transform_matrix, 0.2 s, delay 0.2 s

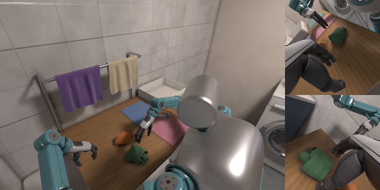R 423 6 107, 0 24 -97, 1 97 24, 82, tips 15 -2 125, 21 95 126, 4 95 125. L 517 318 143, 0 1 -100, 18 98 1, 50, tips 15 -14 124, 21 -79 126, 4 -79 125. Base. Camera 30 456 762, 57 -64 -51, -75 -66 -1
right matrix: -1.000 0.008 0.004 0.423 0.009 0.970 0.245 0.006 -0.002 0.245 -0.970 0.107; gripper: 0.082; thumb: 0.015 -0.002 0.125; index: 0.021 0.095 0.126; middle: 0.004 0.095 0.125
left matrix: -0.984 0.179 -0.004 0.517 0.179 0.984 0.006 0.318 0.005 0.005 -1.000 0.143; gripper: 0.050; thumb: 0.015 -0.014 0.124; index: 0.021 -0.079 0.126; middle: 0.004 -0.079 0.125
base: 0.000 0.000 0.000

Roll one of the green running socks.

right matrix: -0.997 -0.079 -0.019 0.417 -0.081 0.963 0.258 0.030 -0.002 0.258 -0.966 0.091; gripper: 0.086; thumb: 0.015 -0.004 0.125; index: 0.021 0.098 0.126; middle: 0.004 0.097 0.125
left index: 0.021 -0.080 0.125
